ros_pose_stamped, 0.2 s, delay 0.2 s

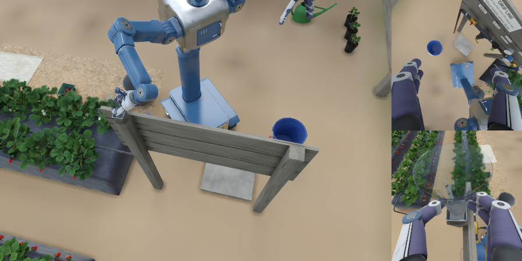R 375 -641 1271, -52 -58 -63, -75 67 0, 35, tips 0 -27 145, 12 24 146, -12 26 146. L 527 245 1456, 20 -14 -97, -15 -98 11, 126, tips 0 75 145, 12 -74 147, -12 -74 147. Camera 1193 -648 2342, -42 21 -88, 52 85 -4
right_pose: {position: {x: 0.3754, y: -0.6412, z: 1.2706}, orientation: {x: 0.368, y: -0.825, z: 0.177, w: 0.392}}
right_gripper: {position: 0.0351}
right_thumb: {thumb_x: 0.0000, thumb_y: -0.0271, thumb_z: 0.1451}
right_index: {index_x: 0.0115, index_y: 0.0243, index_z: 0.1459}
right_middle: {middle_x: -0.0115, middle_y: 0.0260, middle_z: 0.1461}
left_pose: {position: {x: 0.5268, y: 0.2446, z: 1.4560}, orientation: {x: 0.990, y: -0.069, z: 0.108, w: 0.063}}
left_gripper: {position: 0.1261}
left_thumb: {thumb_x: 0.0000, thumb_y: 0.0751, thumb_z: 0.1454}
left_index: {index_x: 0.0115, index_y: -0.0741, index_z: 0.1465}
left_middle: {middle_x: -0.0115, middle_y: -0.0741, middle_z: 0.1465}

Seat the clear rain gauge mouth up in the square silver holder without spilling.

right_pose: {position: {x: 0.3771, y: -0.6413, z: 1.2682}, orientation: {x: 0.370, y: -0.825, z: 0.174, w: 0.391}}
right_gripper: {position: 0.0512}
right_thumb: {thumb_x: 0.0000, thumb_y: -0.0393, thumb_z: 0.1454}
right_index: {index_x: 0.0115, index_y: 0.0374, index_z: 0.1461}
right_middle: {middle_x: -0.0115, middle_y: 0.0383, middle_z: 0.1463}
left_pose: {position: {x: 0.5280, y: 0.2429, z: 1.4562}, orientation: {x: 0.990, y: -0.069, z: 0.107, w: 0.062}}
